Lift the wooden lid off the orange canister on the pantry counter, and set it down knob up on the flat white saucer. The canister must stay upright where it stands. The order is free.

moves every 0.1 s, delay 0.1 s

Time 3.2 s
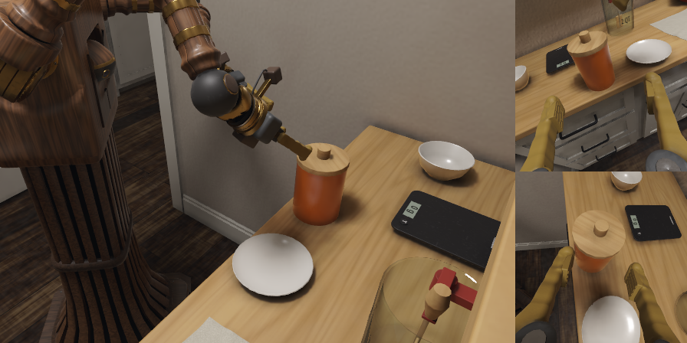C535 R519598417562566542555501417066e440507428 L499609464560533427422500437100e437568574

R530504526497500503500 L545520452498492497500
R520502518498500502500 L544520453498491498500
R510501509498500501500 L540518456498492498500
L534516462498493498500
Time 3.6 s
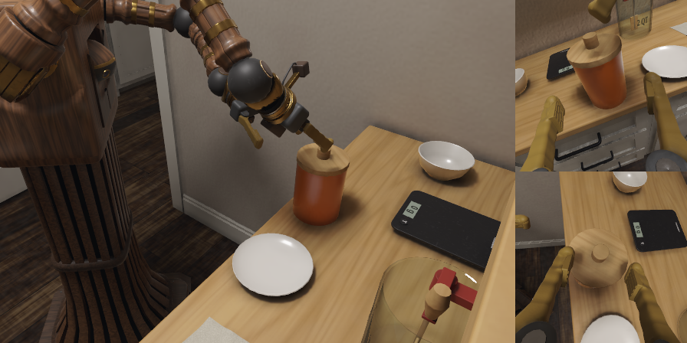C535 R529599425559570540555501417066e443511435 L514616449566530431428500431100e442577555

R500499502 L525511472499495498500
L516508481499496499500
hold
L503501495
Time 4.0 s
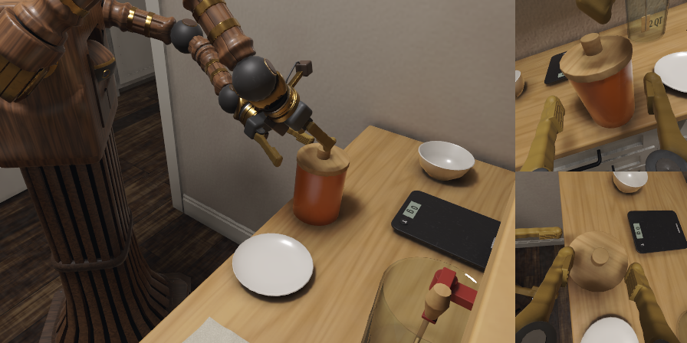C535 R530600426559571539556500417066e443512437 L523620440570528434432500427100e443584539

hold
hold
hold
hold
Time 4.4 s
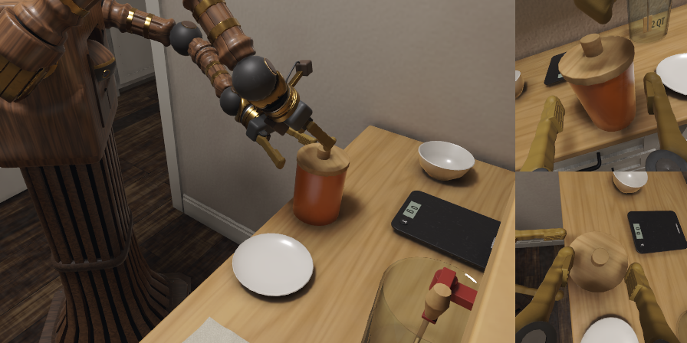C535 R530599426559571539556500417066e443512437 L524620440571528435432500426100e442585537

hold
hold
R496499499 L496499500
hold
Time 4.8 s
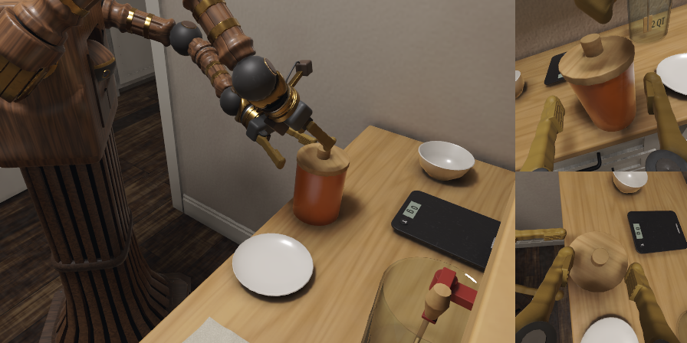C535 R530599426559571539556500417066e443512437 L524620440571528435432500426100e442585537

R496499499
hold
hold
R500502501 L501500497
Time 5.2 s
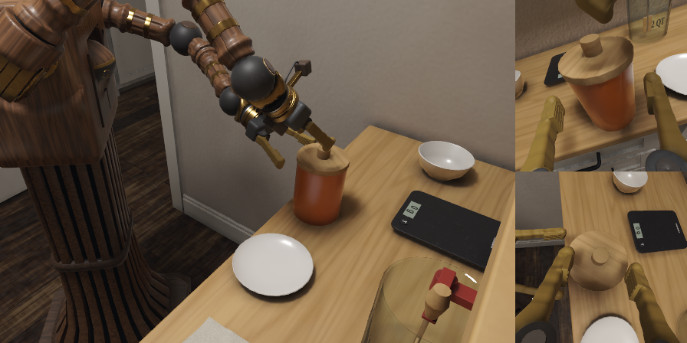C535 R530599426559571539556500417066e443512436 L524620440571528435432500426100e442585537

R502506503 L504500494
R508513506 L509502489501500499500
R513520509 L513503485
R515523511 L513503485
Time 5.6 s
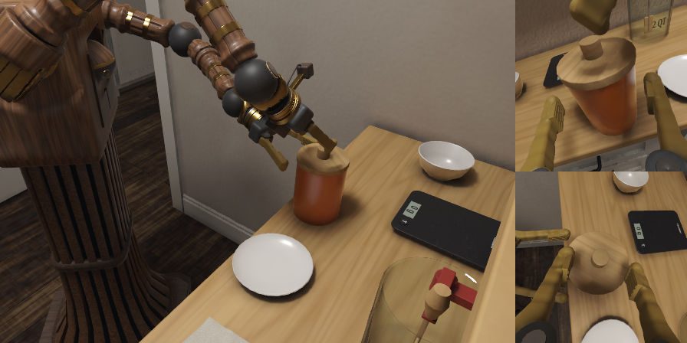C535 R531602427559571539556500417066e444513436 L526620437571528435432500426100e442585534

R515523510e524536501 L510501487
R511519508501501500500e521533502 L505500493
R506514507
R502508504
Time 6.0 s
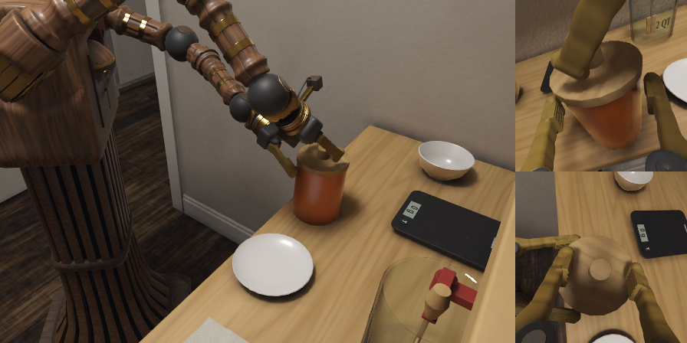C535 R537609430559571539555500417066e449519437 L531621434571527435432501426100e441585525

R500503502500500500500
hold
R498500500500500500460
R497500500500500500460
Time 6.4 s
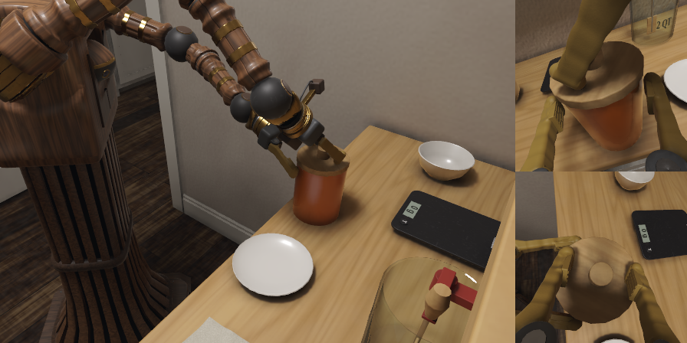C535 R537610431559571539555500417066e450521437 L531621433571527435432501426100e441585524

R497499500500500500460
R497499500500500500460
R497499500500500500472
hold
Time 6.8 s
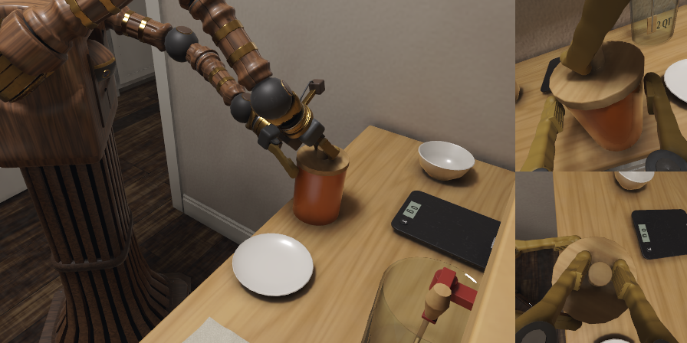C535 R538610431559571539555500416027e450521437 L531621433571527435432501426100e441585524

hold
hold
hold
hold
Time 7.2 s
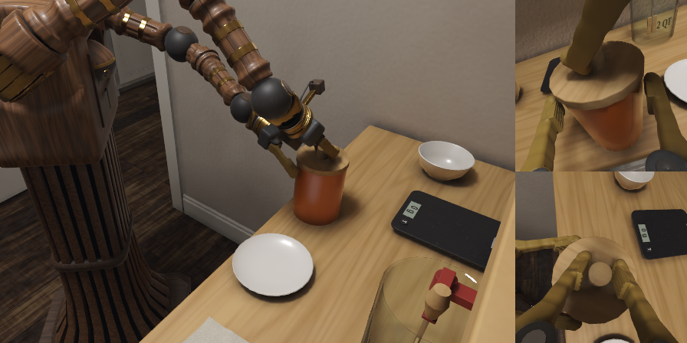C535 R538610431559571539555500416025e450521437 L531621433571527435432501426100e441585524

R495499502 L498499499
R494499503 L500499497
R493499504 L499499496
R493499504
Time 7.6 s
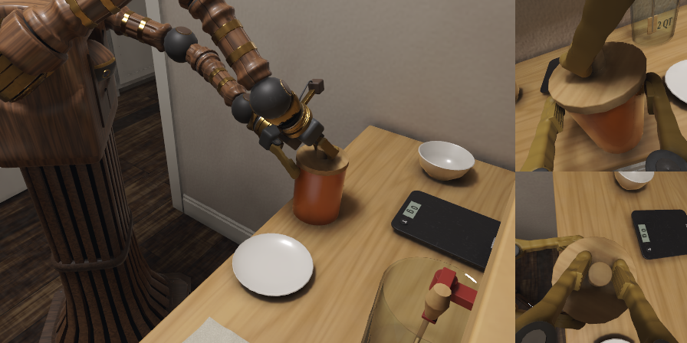C535 R537610431559571539555500416025e450521438 L532621432571527435432501426100e441585523

hold
L496499500500499500490
L495499499
hold
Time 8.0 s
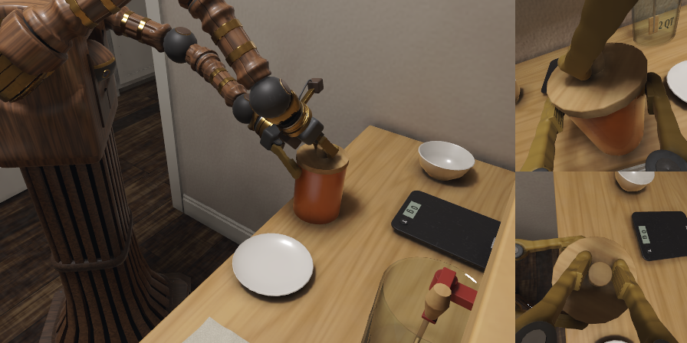C535 R537610432560570539555499417025e449521438 L533621433571527435433501426100e441585522

hold
hold
R492499501 L494502498
R492497501 L494504498
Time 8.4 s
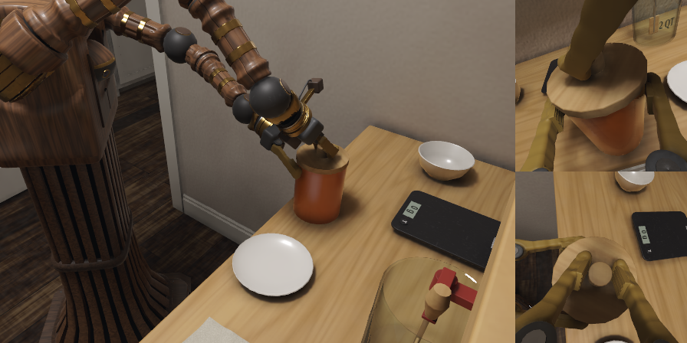C535 R537610432560570539555499417025e449521438 L533621433571527435433501426099e441585522

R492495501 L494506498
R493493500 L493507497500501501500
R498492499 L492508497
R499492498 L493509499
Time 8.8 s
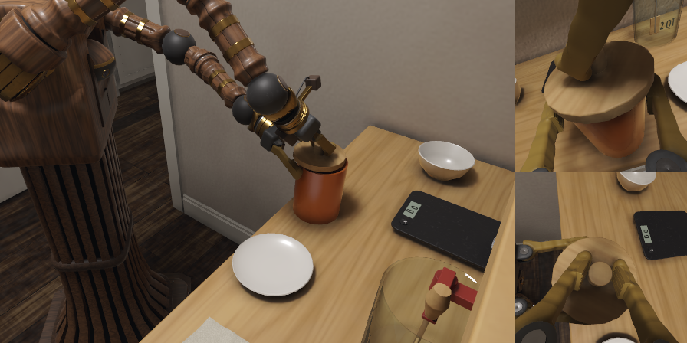C535 R536609433559571539555500416025e449520438 L533622433572526436433501426099e440586521

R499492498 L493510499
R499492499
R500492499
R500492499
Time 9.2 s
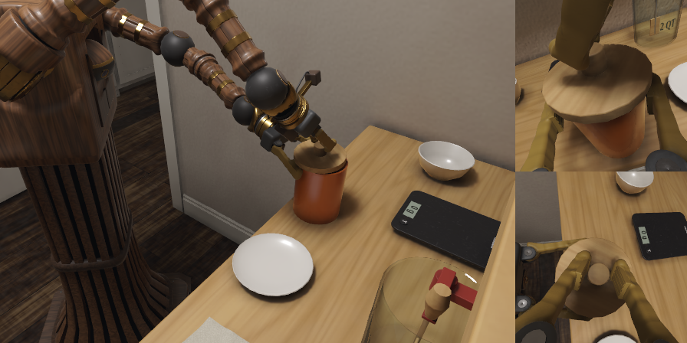C535 R535606432559571539555500416027e448519438 L533622433572526436433501426099e440587520

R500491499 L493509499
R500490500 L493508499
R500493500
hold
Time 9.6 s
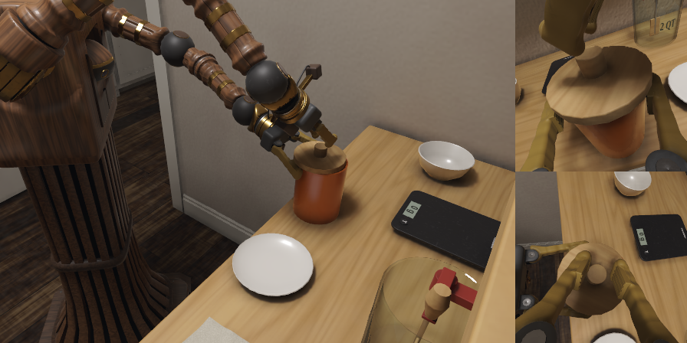C535 R535603432559571539555500416027e446517438 L533622433572526436433501426099e440587521

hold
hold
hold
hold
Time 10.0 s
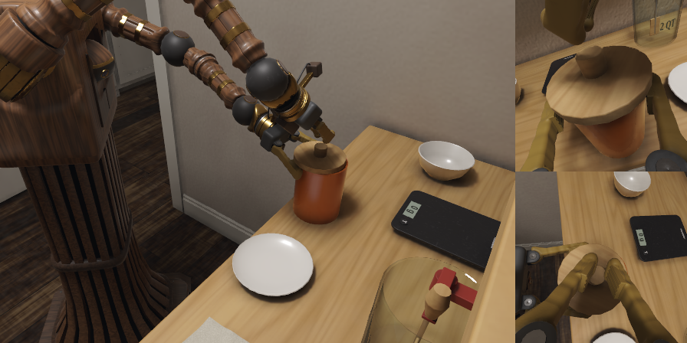C535 R536602432559571539555500416002e446516439 L533622433572526436433501426099e440587521

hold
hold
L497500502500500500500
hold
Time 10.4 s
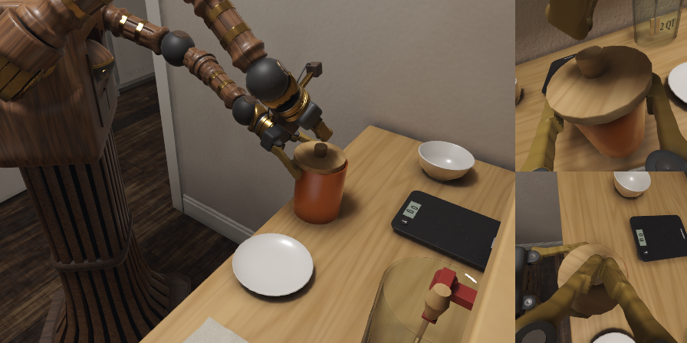C535 R536602432559571539555500416000e446516439 L533622433572526436433501426099e440587521

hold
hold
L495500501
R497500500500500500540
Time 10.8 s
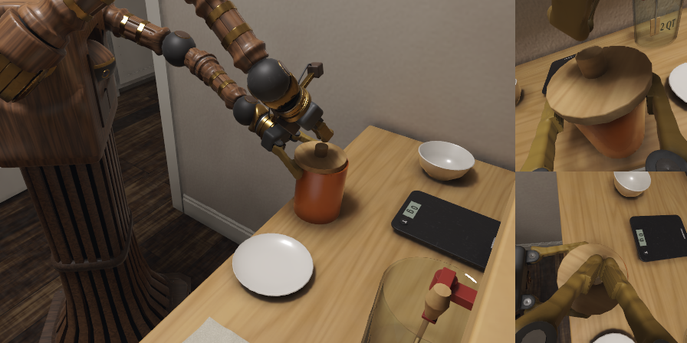C535 R536603432559571539555500416000e446516439 L533622433572525435433501426099e440587521

R498500500500500500540
R498500500500500500540
R498500499500500500537
hold
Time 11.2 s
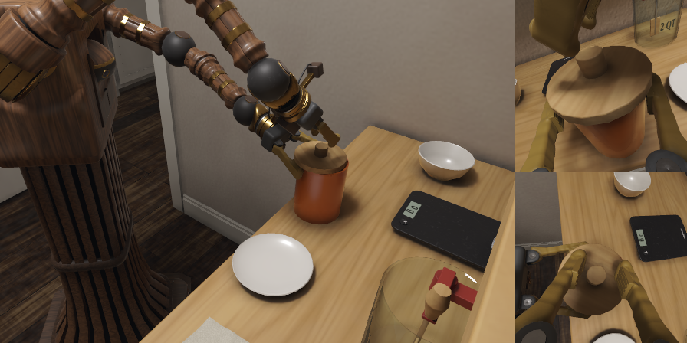C535 R536603432559571539555500416049e446516439 L533622433572525435433501426099e440587521

hold
hold
R498502500
R498506501
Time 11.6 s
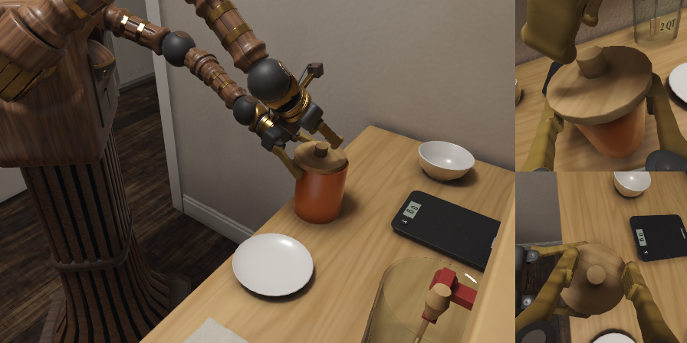C535 R536603432559571539555500416055e446516439 L533622433572525435433501426099e440587521

R498513502
R498519502
R498520501
R498517501
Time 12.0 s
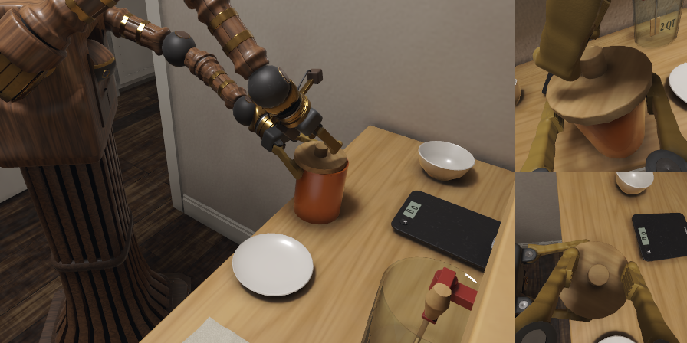C535 R536607433559571539555500416055e447518438 L533622433572525435433501426099e440587521

R498510500
hold
R498502500
R498500500500500500460
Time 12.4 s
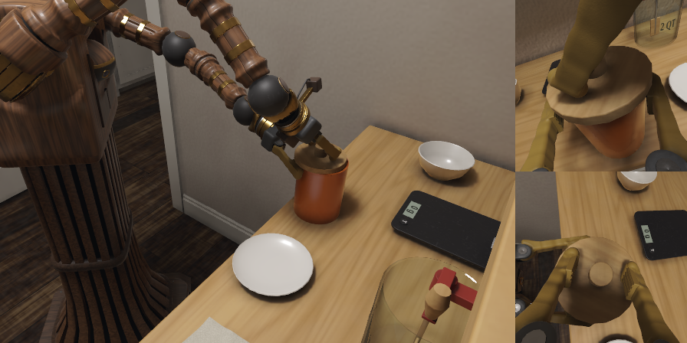C535 R536610433559571539555500416055e449520438 L533622433572525435433501426099e440587521

R498500500500500500460
R497500500500500500460
R497500499500499499460
hold
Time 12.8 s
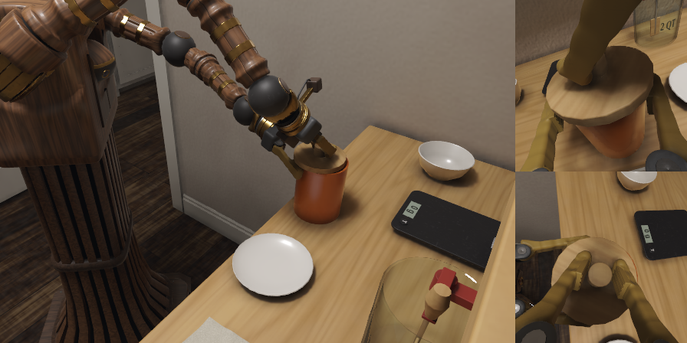C535 R536611433559571539555500416026e449520438 L533622433572525435433501426099e440587521

R498500500500500500500
R498499500
R498497500
R498494500
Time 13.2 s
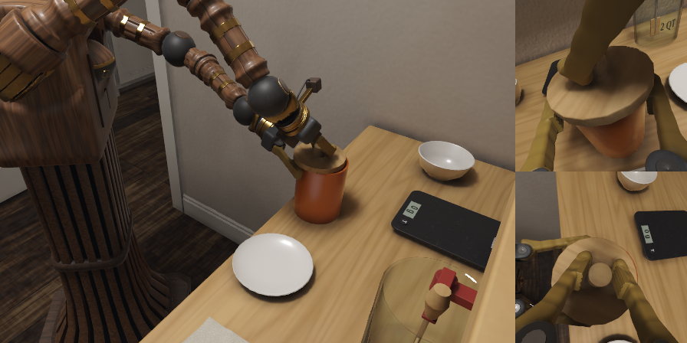C535 R536611433559571539555500416025e449520437 L533622433572525435433501426099e440587521

R498488499e506510502
R497482499e504507503
R497481499
R497484500
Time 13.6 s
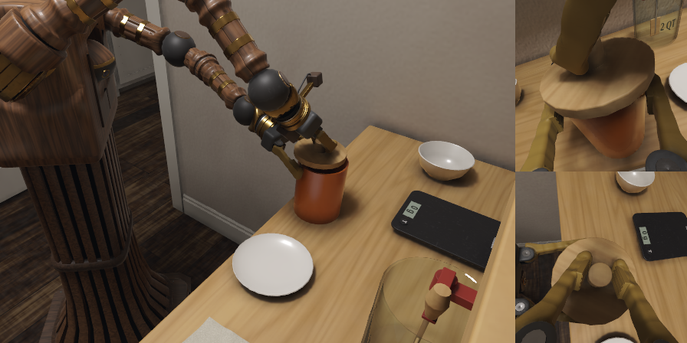C535 R536607433559571539555500416025e448519438 L533622433572525435433501426099e440587521

R498489499
hold
hold
hold
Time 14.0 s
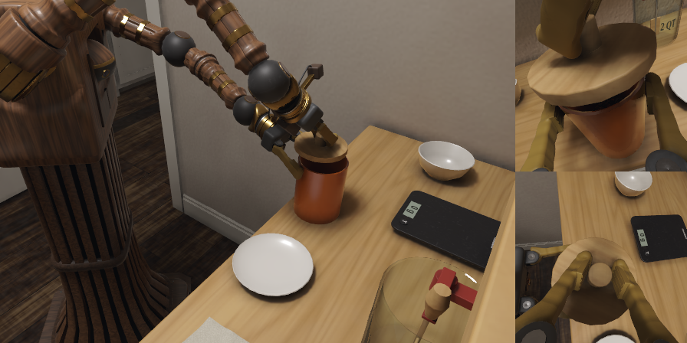C535 R536604433559571539555500416025e446517439 L533622433572525435433501426099e440587521

hold
R495498495 L495500501500500500510
R492496489
R485492477 L493499504
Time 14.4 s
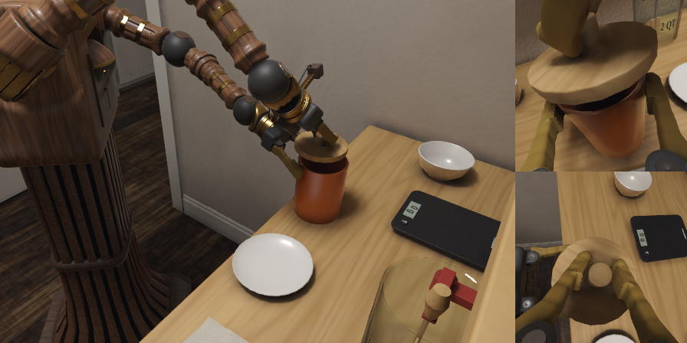C535 R536603432559571539555500416025e446517439 L533622433572525435433501426100e440587521

R479490466500502500500 L489498507
R472491453500507499500e502498482 L482496514
R467494444500513499500e501497482 L474492522
R465499438500518499500e502499482 L467487530
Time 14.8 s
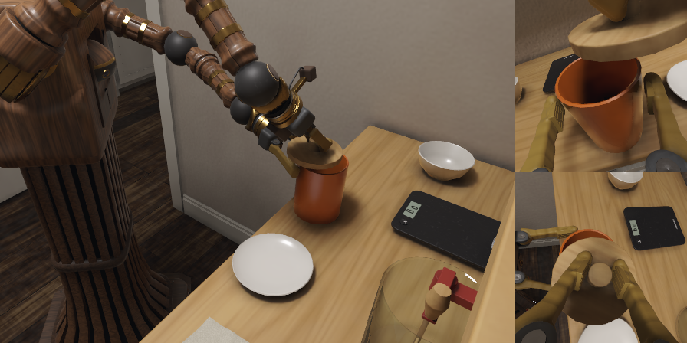C535 R530601421561570537552500414025e444513434 L531621435572525436433501426100e440588525

R464506435500521500500e505502482 L461483535
R465518437500521500500e511510481 L458478538
R467530442500521500500e518519481 L457476539
R471544451500519500500e526531483 L460477535
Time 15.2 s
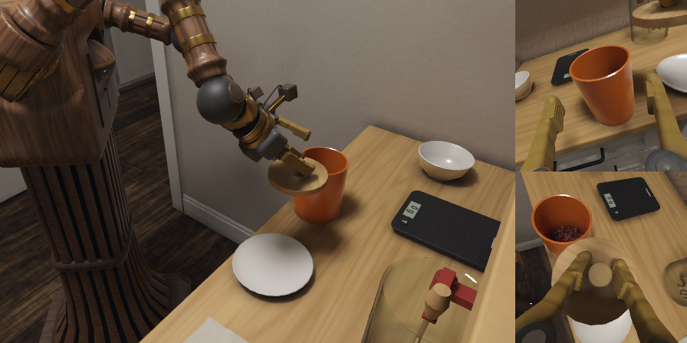C535 R521603401568570523532500405025e443510428 L519616446572525436433501425100e442586543

R476555459499517500500e532542485 L465479530
R481562467499514500500e535552487 L473484522
R484566473500512500500e535558489 L481488516
R487564480500509500500
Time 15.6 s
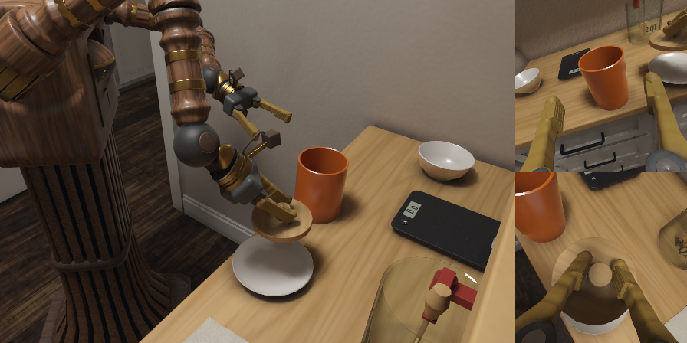C535 R514620389571570511515500401025e450518423 L509610455572525436433501426100e440582558

R490558486500507500500
R493545492
R495533496 L497499500
R497522499
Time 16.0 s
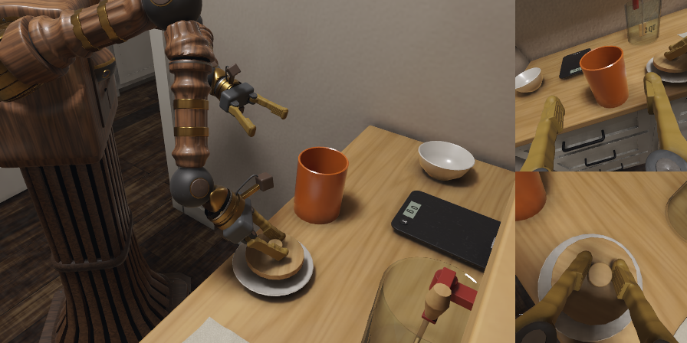C535 R512638384571570505508500400025e458534420 L508609456572526435433501426100e440581561

R497515500
hold
hold
hold
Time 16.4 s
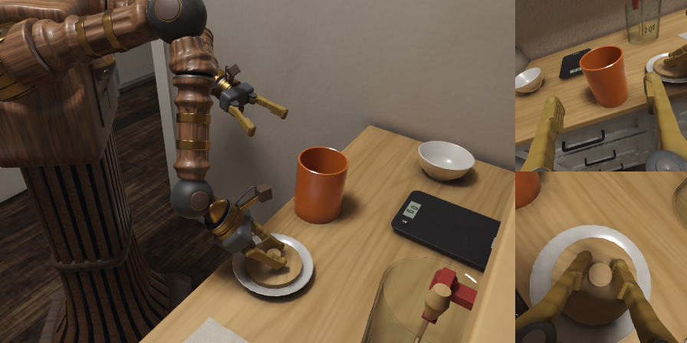C535 R512643384571570505507500400025e460539419 L508609456572525435433501426100e440581561

R498500500
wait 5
L497499499
hold
hold
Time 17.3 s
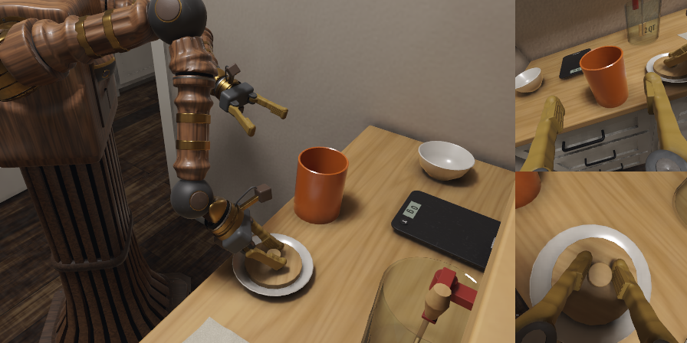C535 R512643384571570505507500400025e460539419 L507609456572525435433501426100e440581561

hold
R498500500500500500513
hold
hold
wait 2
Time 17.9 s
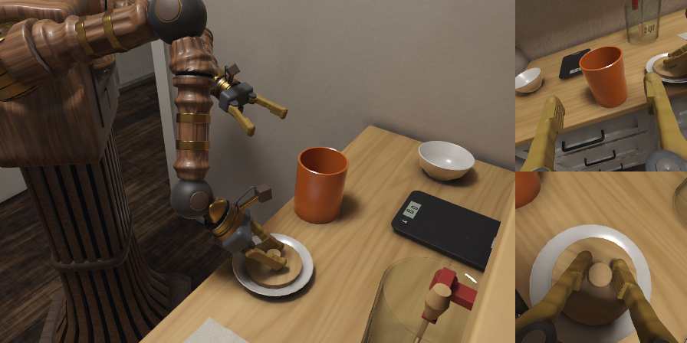C535 R512643384572570505507500400025e460539419 L507609456572525435433501426100e440581561

hold
hold
hold
R498499500500500500512
R496495500
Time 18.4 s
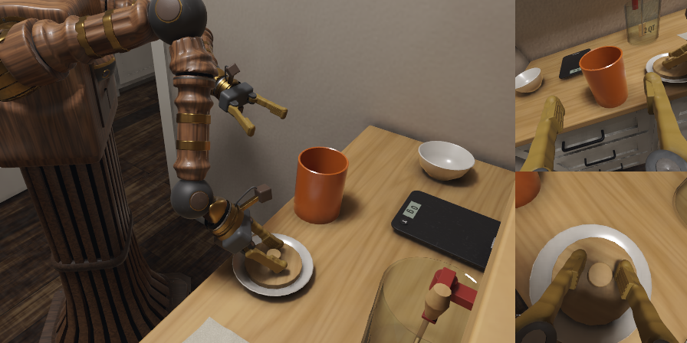C535 R512643384571570505507500400038e460539419 L507609456572525435433501426100e440581561

R493489500500500500522
R487479499
R481469499500500500530e492478506
R472459499e488470508
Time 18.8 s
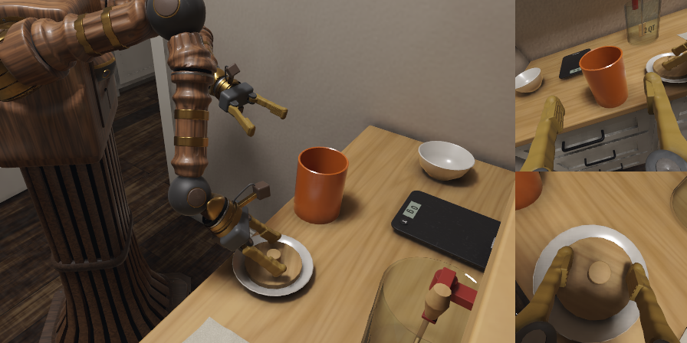C535 R510641384571570505507500400070e459537419 L507609456572525435433501426100e440581561

R465453498500500500520e484465508
R462454498e482464507
R464458498e482468506
R472468498
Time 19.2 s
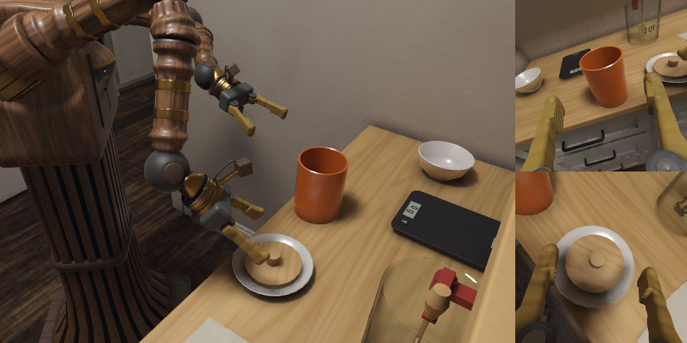C535 R501627383571570504507499400100e454524421 L507609456572525435433501426100e440581561

R480478499
R488487499
R493494499
hold
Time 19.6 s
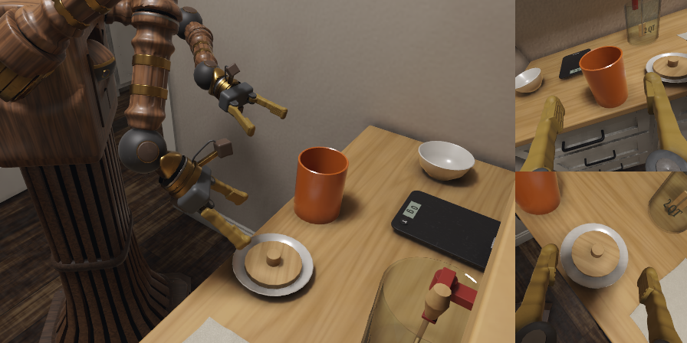C535 R494619383571570504507499400100e449517421 L507609456572525435433501426100e440581561

hold
hold
hold
hold
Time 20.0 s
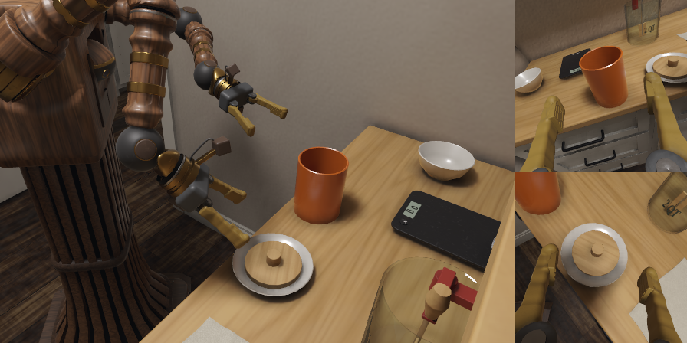C535 R494618383571570505507500400100e449516421 L507609456572525435433501426100e440581561

hold
hold
hold
hold
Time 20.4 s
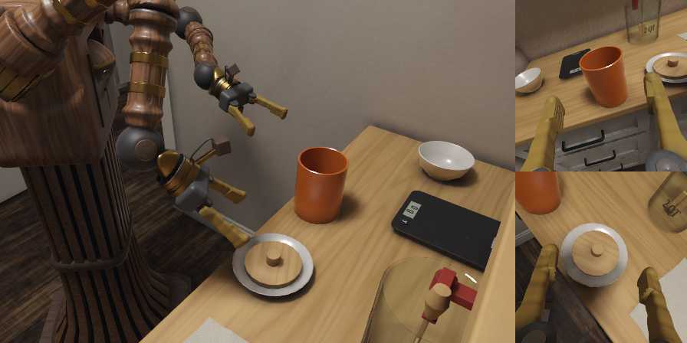C535 R494618383571570505507500400100e449516421 L507609456572525435433501426100e440581561

done
